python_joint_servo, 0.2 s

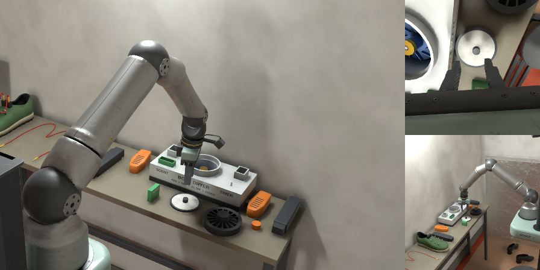R joints 4 52 1 86 -1 42 71, 634 -38 99, 1 0 -100, -96 -29 -1, 39. Torso joints 566. Base. Camera -631 -595 975, 82 34 -46, 43 -90 10
arm.servo_j([0.076, 0.905, 0.019, 1.494, -0.021, 0.736, 1.232])
arm.gripper.move(0.039)
torso.move(0.566)
base.move(0.000, 0.000, 0.000)

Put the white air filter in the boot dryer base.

arm.servo_j([0.103, 0.935, 0.055, 1.517, -0.058, 0.691, 1.108])
